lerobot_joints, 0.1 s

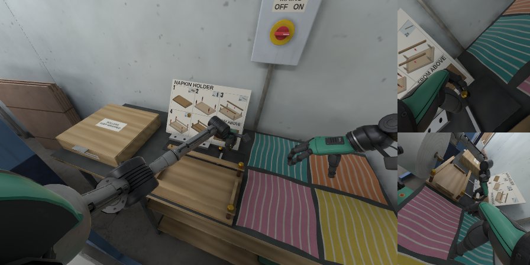R joints 48 32 -30 76 78 -89 -63, 534 -180 169, 1 0 -100, 9 100 0, 96, tips 15 -12 123, 21 106 124, 4 106 125, -13 107 122, -28 104 102. L joints 46 12 -39 60 23 -55 19, 645 106 54, 1 -1 -100, -98 17 -1, 12, tips 15 -34 124, 24 -60 125, 6 -61 125, -10 -42 56, -22 -42 51. Torso joints 335. Base. Head 22 38. Camera 99 32 602, 70 30 -65, 37 -93 -2
{"right_j1.pos": 48.0, "right_j2.pos": 31.5, "right_j3.pos": -30.2, "right_j4.pos": 75.5, "right_j5.pos": 78.4, "right_j6.pos": -89.1, "right_j7.pos": -63.2, "right_grip.pos": 100, "right_thumb_x.pos": 15.0, "right_thumb_y.pos": -12.1, "right_thumb_z.pos": 123.0, "right_index_x.pos": 21.1, "right_index_y.pos": 105.7, "right_index_z.pos": 124.2, "right_middle_x.pos": 4.0, "right_middle_y.pos": 106.4, "right_middle_z.pos": 125.3, "right_ring_x.pos": -12.5, "right_ring_y.pos": 106.7, "right_ring_z.pos": 121.6, "right_little_x.pos": -28.1, "right_little_y.pos": 104.4, "right_little_z.pos": 102.2, "left_j1.pos": 46.2, "left_j2.pos": 12.5, "left_j3.pos": -39.3, "left_j4.pos": 59.9, "left_j5.pos": 22.9, "left_j6.pos": -55.2, "left_j7.pos": 18.8, "left_grip.pos": 13, "left_thumb_x.pos": 15.1, "left_thumb_y.pos": -33.8, "left_thumb_z.pos": 123.6, "left_index_x.pos": 23.5, "left_index_y.pos": -60.5, "left_index_z.pos": 124.8, "left_middle_x.pos": 5.8, "left_middle_y.pos": -61.5, "left_middle_z.pos": 124.5, "left_ring_x.pos": -10.4, "left_ring_y.pos": -42.1, "left_ring_z.pos": 56.3, "left_little_x.pos": -21.7, "left_little_y.pos": -41.6, "left_little_z.pos": 51.3, "t1.pos": 335.5, "forward.pos": 0.0, "left.pos": 0.0, "turn_left.pos": 0.0, "pan.pos": 22.0, "tilt.pos": 38.0}

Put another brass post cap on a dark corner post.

{"right_j1.pos": 48.0, "right_j2.pos": 31.5, "right_j3.pos": -30.2, "right_j4.pos": 75.5, "right_j5.pos": 78.4, "right_j6.pos": -89.1, "right_j7.pos": -63.1, "right_grip.pos": 100, "right_thumb_x.pos": 14.9, "right_thumb_y.pos": -12.0, "right_thumb_z.pos": 123.1, "right_index_x.pos": 21.1, "right_index_y.pos": 105.6, "right_index_z.pos": 124.3, "right_middle_x.pos": 3.9, "right_middle_y.pos": 106.3, "right_middle_z.pos": 125.3, "right_ring_x.pos": -12.6, "right_ring_y.pos": 106.7, "right_ring_z.pos": 121.6, "right_little_x.pos": -28.2, "right_little_y.pos": 104.3, "right_little_z.pos": 102.2, "left_j1.pos": 47.0, "left_j2.pos": 14.1, "left_j3.pos": -38.3, "left_j4.pos": 65.8, "left_j5.pos": 23.7, "left_j6.pos": -61.2, "left_j7.pos": 19.3, "left_grip.pos": 0, "left_thumb_x.pos": 16.1, "left_thumb_y.pos": -45.2, "left_thumb_z.pos": 120.0, "left_index_x.pos": 22.5, "left_index_y.pos": -54.7, "left_index_z.pos": 123.4, "left_middle_x.pos": 6.0, "left_middle_y.pos": -55.5, "left_middle_z.pos": 122.5, "left_ring_x.pos": -10.2, "left_ring_y.pos": -42.8, "left_ring_z.pos": 55.6, "left_little_x.pos": -21.3, "left_little_y.pos": -41.6, "left_little_z.pos": 51.3, "t1.pos": 335.5, "forward.pos": 0.0, "left.pos": -0.2, "turn_left.pos": 0.0, "pan.pos": 22.2, "tilt.pos": 37.8}
